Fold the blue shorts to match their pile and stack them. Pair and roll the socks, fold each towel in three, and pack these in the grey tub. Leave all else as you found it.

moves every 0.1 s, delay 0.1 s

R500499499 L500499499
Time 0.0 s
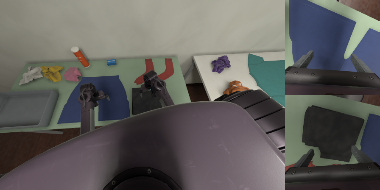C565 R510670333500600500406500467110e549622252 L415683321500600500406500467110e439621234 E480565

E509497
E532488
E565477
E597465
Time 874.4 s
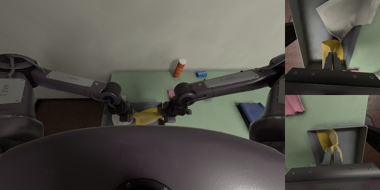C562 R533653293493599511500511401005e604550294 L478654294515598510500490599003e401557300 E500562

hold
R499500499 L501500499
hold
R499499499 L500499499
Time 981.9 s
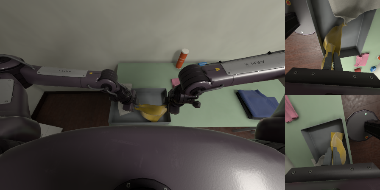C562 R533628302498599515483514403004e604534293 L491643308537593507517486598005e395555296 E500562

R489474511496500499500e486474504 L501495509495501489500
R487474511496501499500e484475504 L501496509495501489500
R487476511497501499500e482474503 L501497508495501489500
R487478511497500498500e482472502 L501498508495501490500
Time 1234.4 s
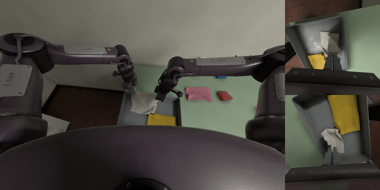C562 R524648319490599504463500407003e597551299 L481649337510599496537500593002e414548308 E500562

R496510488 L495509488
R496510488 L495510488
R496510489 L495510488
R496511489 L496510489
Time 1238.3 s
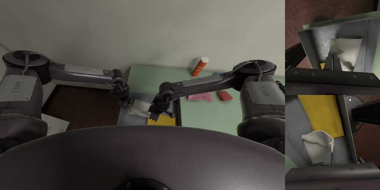C562 R516666295487599497463492407003e591564301 L472667313506599489537508593002e408558304 E500562

R497509500 L495507500
R495512501 L494510500
R495514501 L494511500
R496513501 L495510500
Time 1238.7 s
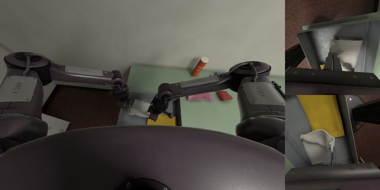C562 R514670296487599496463492407003e588568301 L470671314506599489537508593002e407560304 E500562

R499510503501500500500 L498508501501500499500
R502507505 L501506504
R503505508501500500500e498497502 L503504507
R505503512501500499500 L505503512501500500500
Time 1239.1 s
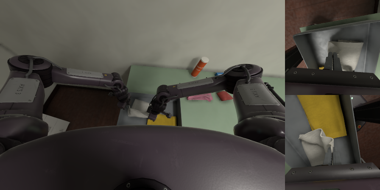C562 R514675298488599497463493407003e587569302 L470675315507599490537507593002e408562304 E500562

R507503515 L507503515
R507503515501500500500 L507504516501500500500
R507504514 L506504515
R506504513501500500500 L506504513501500500500
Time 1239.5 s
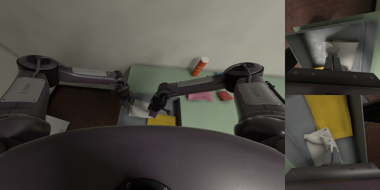C562 R516677305488599498464494407003e588568301 L473677322508599491537506593002e413563305 E500562

R506505512 L506505512
R506506511501500499500 L505506511501500499500
R506506511 L505506511
R504504508501500500500 L504505508501500500500
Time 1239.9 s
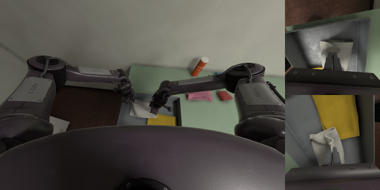C562 R519679310489599499464495407003e588568301 L475679328508599492537505593002e417565307 E500562

R503503505 L502504505e511500504
L501501502e506499502
R501500500 Le503500501
hold
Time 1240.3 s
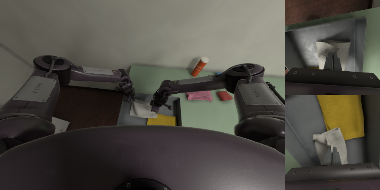C562 R520681313489599500464496407003e588568301 L476681330508599492537504593002e419565307 E500562

hold
hold
R502500502501500500500 L501502502501500500500
R503501506501499499500 L502504505501499500500
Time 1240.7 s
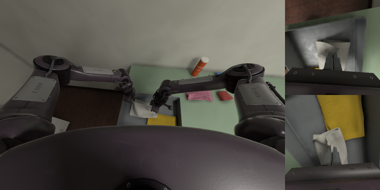C562 R520681313489599500464496407003e588568301 L477681331508599493537504593002e419565307 E500562

R504502509502499499500 L503506507501498499500
R505503511502499500500 L503507510502498499500
R506504512502498500500 L504508510502498500500
R505504511502498499500 L504509509502498500500
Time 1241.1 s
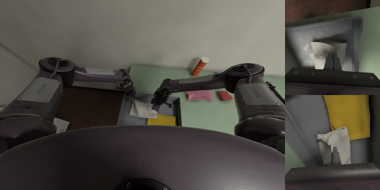C562 R522682318489599503466499406003e588568301 L478684335509599495534502594002e422568307 E500562

R505505510501498499500e493498504 L503509509502498499500
R505506509501498499500 L503509509502498499500
R504506509501498499500 L502510508502498500500
R503507508 L502511508503499500500
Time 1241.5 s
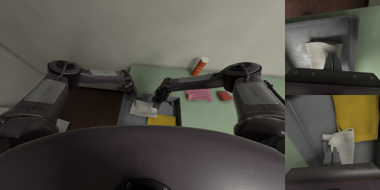C562 R524685323491600503469500405003e586568302 L480689339510599497531500595002e426571307 E500562

R504507508500498500500 L502511508503499500500
R504508507500497499500 L502511507502498501500
R503509506 L503511506503498501500
R503510505500498499500 L502512505503499500500
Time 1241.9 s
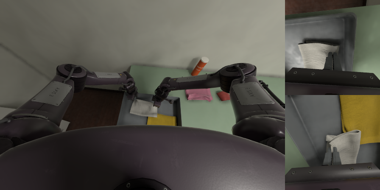C562 R525689327491600503471500404003e583570303 L481694342510599501529496596002e430575307 E500562

R503510504500498499500 L501512504503499500500
R502510503500497499500 L501512504
R502511503 L501513502503499501500
R502511503500498499500 L501513502503498501500
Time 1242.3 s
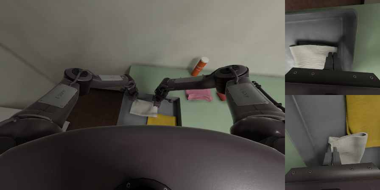C562 R526694329492600502474500403003e580573303 L482700344510599504528493596002e434579305 E500562

R501509502500498499500 L500510501
R501506500 L500506500502500500500
R501503499 L499503499
hold
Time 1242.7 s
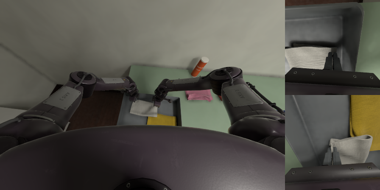C562 R527697330493600502476500403003e578575303 L483704345510599507527491596002e435582304 E500562

hold
hold
R500500499 L499500499
R500501500 L499501499500499501500
R500503500 L499501499
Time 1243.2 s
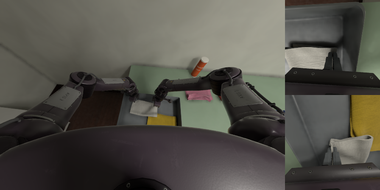C562 R527698330493600502476500403003e578575303 L483704345509599507527491596002e436582304 E500562

R500503500500499499500 L499501500
R500502499
R500502499 L499500499
hold
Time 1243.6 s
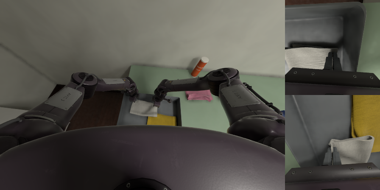C562 R527699330494600502477500403003e577576303 L483705345509599506527491596002e437583304 E500562

hold
hold
R500499499500500500523 L500500499500499500518
hold
L499499499
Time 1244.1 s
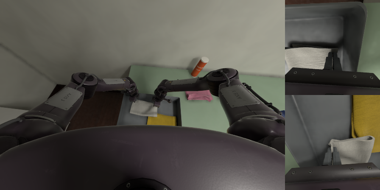C562 R527699330494600502477500403003e577576303 L483705345509599506526492596009e437583304 E500562

hold
hold
hold
hold
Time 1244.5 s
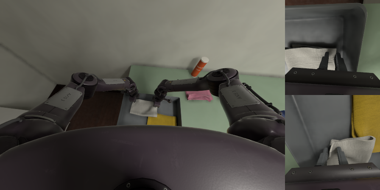C562 R527699330494600502477500403026e577576303 L482705345509599507526491596020e437583304 E500562

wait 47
R501500503 L500499499
R501501508500500501500 L501499500500501500500
R501502511 L501499501
R502501512 L500498502
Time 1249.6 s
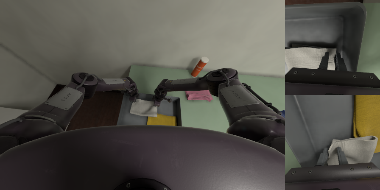C562 R527700333493600501477500403026e576577303 L483705346509599506527492596020e437583304 E500562

R503500511 L500497501
R503499508 L500496500
R502497505 L499494499
R502494504 L498492499
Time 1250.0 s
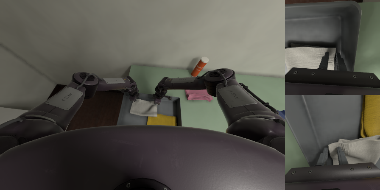C562 R528700337493600501477500403026e574577303 L483704346509599506527492596020e437582304 E500562

R504491503e500493503 L498489498
R504489502 L498486498499501500500
R504486501 L497483498
R504485500 L498481498e495487506
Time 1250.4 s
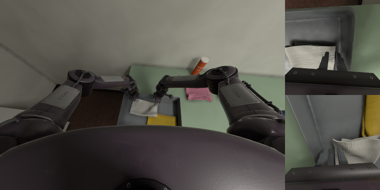C562 R530696339493600502477500403026e577573304 L482699346509599506527492596020e433578306 E500562

R503487499 L498484498
R503491499 L498489498499500500500
R501495499 L499494498
hold
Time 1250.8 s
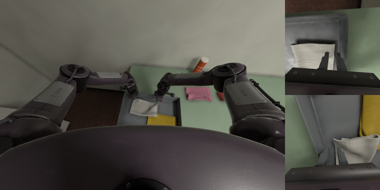C562 R531692339493600502477500403026e579571304 L482693346509599505528493596020e431574307 E500562

hold
hold
R502492496 L497493497500499500500
R505485492 L495485494
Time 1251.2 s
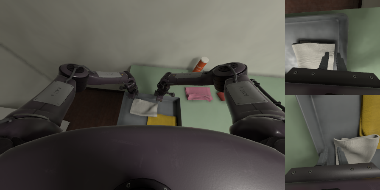C562 R532691339493600501477500403026e580570304 L481692345509600504527493596020e430574307 E500562

R509478489500499500500 L494477493499499501500
R510473486 L493472491498499501500
R511471486500499500500e520480495 L492470491498499500500
R511471486500499500500e518480495 L492470490498499500500
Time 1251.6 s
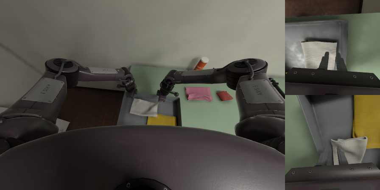C562 R536680334493600502478500402026e589562302 L478681342508600503526495597020e422567308 E500562

R510472486500499500500 L492470490498499501500
R510472486 L492471491498499501500
R511471486500499500500 L492470491498499500500e488482499
R511472487 L492471491498499500500e488482498
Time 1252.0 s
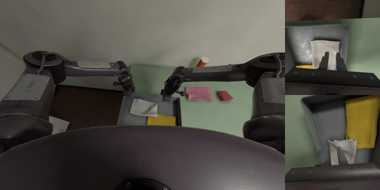C562 R541667328493600502479500402026e599554297 L475668339507600500524498597020e415559307 E500562

R508478489 L493477492e494487500
R505485492 L496485494499499501500e496493499
R502493496 L497493497e501498501
hold
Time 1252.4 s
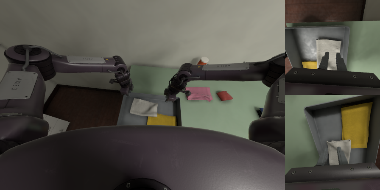C562 R543660325493600502480500402026e603550295 L473661337506600499523500597020e412554307 E500562

R500499499
L500499499
hold
hold
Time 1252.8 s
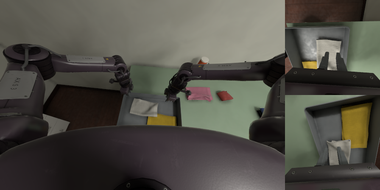C562 R543660325493600502480500402026e603550294 L473660337506600499523500597020e412554306 E500562

B500498500
B501494499
R500500499 B502487498
B504480497
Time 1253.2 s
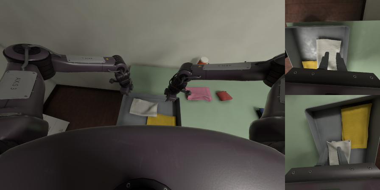C562 R544660325493600502480500402026e605550294 L474660337507600499523500597020e413554307 E500562

B505473496
B506467495
B507461494
B508456494
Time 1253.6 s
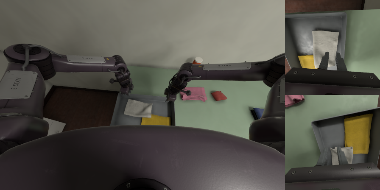C562 R544660325493600501479500402026e604550294 L473660337506600499523500597020e413554307 E500562

B508452493
B509448492
B510444491
B510441491
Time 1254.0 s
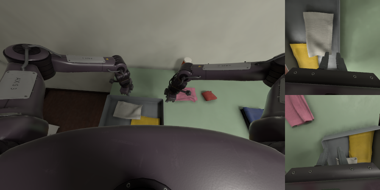C562 R544660325493600502480500402026e604550294 L473660337507600499523500597020e413554307 E500562

B510440491
B511438491
B511438491
B510438491
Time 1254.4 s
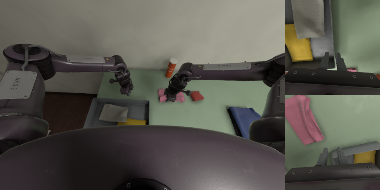C562 R543660325493600501480500402026e603550294 L473660337506600499523500597020e412554306 E500562

B510439491
B510441491
B510444492
B509447492
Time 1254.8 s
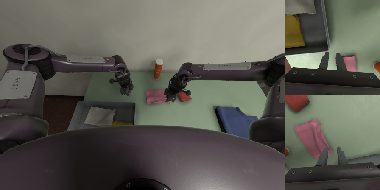C562 R543660325493600502480500402026e603550294 L473660337506600499523500597020e411554306 E500562

B509451493
B508455493
B507460494
B506466495
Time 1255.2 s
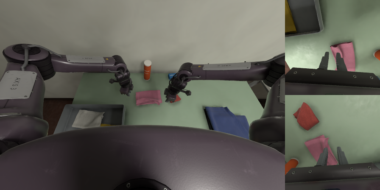C562 R543660325493600501480500402026e602550294 L473660337506600499523500597020e411554306 E500562

B505472496
B504479497
B503485498
B501492499
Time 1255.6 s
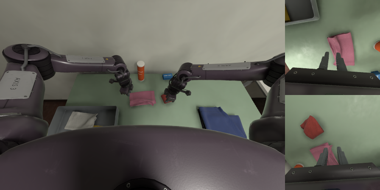C562 R543660325493600502480500402026e602550294 L472660337506600499523500597020e410554306 E500562

hold
hold
hold
hold
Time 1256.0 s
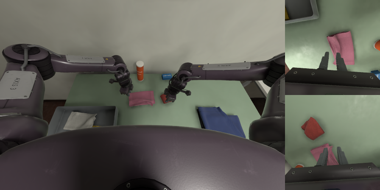C562 R543660325493600502480500402026e604550294 L473660337506600499523500597020e412554307 E500562

hold
R497505501501498500518 L501505498501498500512
R491511502502497499500 L501510497502496501500
R485516504502495499500 L500516496502495501500
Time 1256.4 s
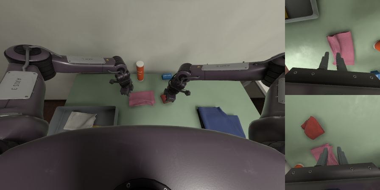C562 R541663326493600503482501402026e601552296 L473663337506600500520499598020e412556306 E500562

R482519506503494499500 L500520496503494501500
R481521507504494498500 L499522495504493501500
R481521506504494498500 L500521495504493501500
R481521506503494499500 L501521496503493501500
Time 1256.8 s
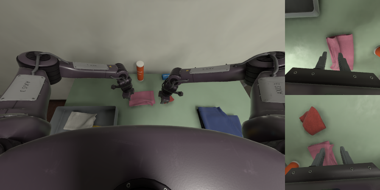C562 R534672329495600507491506401044e592558301 L474672335504600505510494599032e414562306 E500562

R482522506503493499500 L502521496503492501500
R482522506504493499500e474513510 L502521495504493501500
R482521506504494498500 L501522495504493501500
R482520507504494498500 L501522495504493501500e510514499
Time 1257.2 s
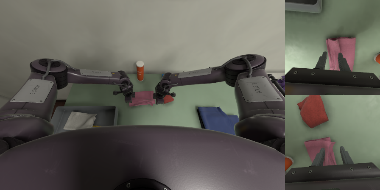C562 R526682332497599511501511401044e581563305 L474682333501599511499489599032e416569305 E500562

R482521506504493499500 L501521495503493501500e510513499
R483522506504493499500 L501521495503493501500e510515498
R483521506503494499500 L502520496504493501500e510516497
R486516505502496499500 L501516497503494501500e508512498
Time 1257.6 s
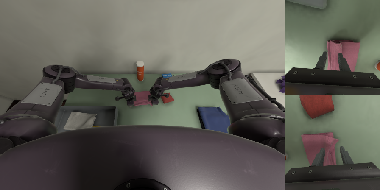C562 R518692336497599516512516402044e571571307 L475692332498599516489484598032e420575304 E500562

R491510503502497499500e488513498 L501511497502496500500
R495504500
R499500499
L500499499
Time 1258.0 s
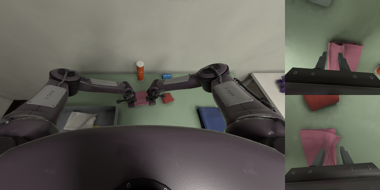C562 R515695336497599517514517403044e568574306 L475695331498598517485483597032e422577304 E500562

hold
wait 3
L501499500
hold
hold
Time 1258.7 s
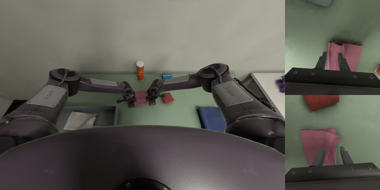C562 R515695337497599517514517403044e568574306 L475695332498598517485483597032e422577304 E500562

hold
R501501499501503500490 L499501499499500500500
R502503499501507500500 L499503500
R503505499502510500500 L498505501498500500500
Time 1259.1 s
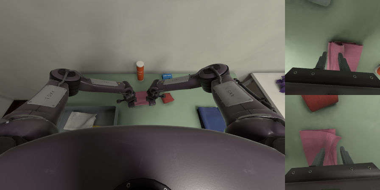C562 R516696337498598518509518402044e568575306 L475696332498599516485484598032e422577304 E500562

R504507498503513500500 L497506502497500500500
R504507498503514500500 L498506502497500500500
R503506499502514500500 L498506501498500499500
R503507499502514499500 L497507501498500499500
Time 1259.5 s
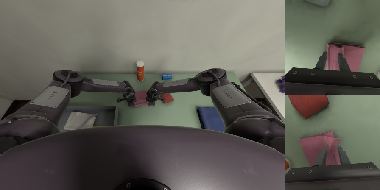C562 R517699336502598521489522403034e568579304 L474699333498599512485488598032e424579304 E500562

R503507498502514499500 L496506502497500500500
R503505498502511500500 L498504501
R502503499502507500500 L499503500499500500500
R501501499501503500500
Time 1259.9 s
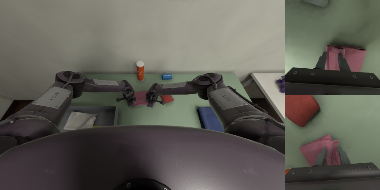C562 R519702336507597524474525407034e567583302 L473701334498600509485491598032e425580303 E500562

L500500499
R500499499
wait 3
R500502499 L500502499
R500506499 L500506499
